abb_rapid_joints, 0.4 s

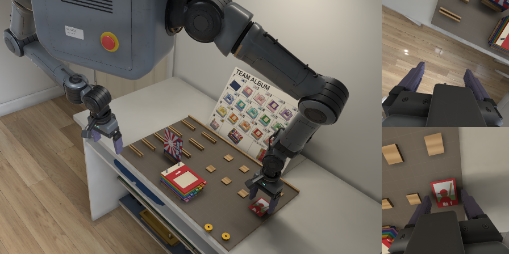R joints -1 69 -61 87 -27 -19 114, 183 -477 41, 0 0 -100, -43 -90 0, 72. L joints 24 38 -114 124 12 -82 85, 93 84 165, 17 -3 -99, -22 -98 0, 94. Torso joints 718. Base. Camera -803 -502 1053, 76 24 -60, 36 -93 8
T_ROB_R: MoveAbsJ [-0.9,68.7,-61.4,87.5,-27.5,-18.9,114.1], vmax, fine, tool0;
T_ROB_R: g_MoveTo 72.1;
T_ROB_L: MoveAbsJ [23.8,37.9,-113.8,124.1,11.6,-82.1,84.5], vmax, fine, tool0;
T_ROB_L: g_MoveTo 94.0;
Set_torso [718.0];
Set_base [0.0,0.0,0.0];

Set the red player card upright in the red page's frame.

T_ROB_R: MoveAbsJ [0.9,66.6,-64.2,84.4,-25.8,-18.6,113.2], vmax, fine, tool0;
T_ROB_L: MoveAbsJ [23.8,37.9,-113.8,123.9,11.6,-81.9,84.6], vmax, fine, tool0;
Set_torso [719.3];
Set_base [0.0,0.1,0.0];
